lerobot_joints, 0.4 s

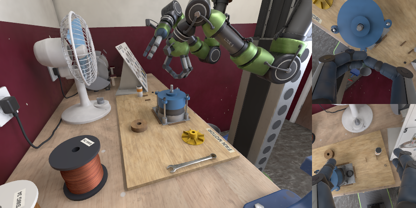R joints -8 1 134 32 -87 109, 535 -112 229, 58 -2 -82, -17 -98 -10, 122, tips 0 -70 145, 12 69 147, -12 69 147. L joints -18 6 122 25 -95 150, 469 47 155, 0 0 -100, 53 -85 0, 0, tips 0 8 128, 12 -3 128, -12 -9 131. Torso joints 703. Base. Camera 722 562 322, -27 -86 -44, -95 32 -3
{"right_j1.pos": -8.1, "right_j2.pos": 1.2, "right_j3.pos": 133.6, "right_j4.pos": 32.2, "right_j5.pos": -86.9, "right_j6.pos": 109.4, "right_grip.pos": 96, "right_thumb_x.pos": 0.0, "right_thumb_y.pos": -69.9, "right_thumb_z.pos": 145.5, "right_index_x.pos": 11.5, "right_index_y.pos": 68.7, "right_index_z.pos": 146.9, "right_middle_x.pos": -11.5, "right_middle_y.pos": 68.8, "right_middle_z.pos": 146.5, "left_j1.pos": -17.9, "left_j2.pos": 6.0, "left_j3.pos": 122.4, "left_j4.pos": 24.5, "left_j5.pos": -95.3, "left_j6.pos": 149.6, "left_grip.pos": 0, "left_thumb_x.pos": 0.0, "left_thumb_y.pos": 8.4, "left_thumb_z.pos": 128.2, "left_index_x.pos": 11.5, "left_index_y.pos": -3.1, "left_index_z.pos": 128.1, "left_middle_x.pos": -11.5, "left_middle_y.pos": -9.4, "left_middle_z.pos": 131.5, "t1.pos": 703.4, "forward.pos": 0.0, "left.pos": 0.0, "turn_left.pos": 0.0}

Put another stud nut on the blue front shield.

{"right_j1.pos": -8.1, "right_j2.pos": 1.2, "right_j3.pos": 133.6, "right_j4.pos": 32.3, "right_j5.pos": -86.9, "right_j6.pos": 109.4, "right_grip.pos": 96, "right_thumb_x.pos": 0.0, "right_thumb_y.pos": -69.8, "right_thumb_z.pos": 145.5, "right_index_x.pos": 11.5, "right_index_y.pos": 68.6, "right_index_z.pos": 146.9, "right_middle_x.pos": -11.5, "right_middle_y.pos": 69.6, "right_middle_z.pos": 146.5, "left_j1.pos": -18.2, "left_j2.pos": 3.6, "left_j3.pos": 120.0, "left_j4.pos": 24.4, "left_j5.pos": -90.8, "left_j6.pos": 147.9, "left_grip.pos": 0, "left_thumb_x.pos": 0.0, "left_thumb_y.pos": 3.0, "left_thumb_z.pos": 125.1, "left_index_x.pos": 11.5, "left_index_y.pos": -2.7, "left_index_z.pos": 127.8, "left_middle_x.pos": -11.5, "left_middle_y.pos": -1.0, "left_middle_z.pos": 126.9, "t1.pos": 703.4, "forward.pos": 0.0, "left.pos": 0.0, "turn_left.pos": 0.0}
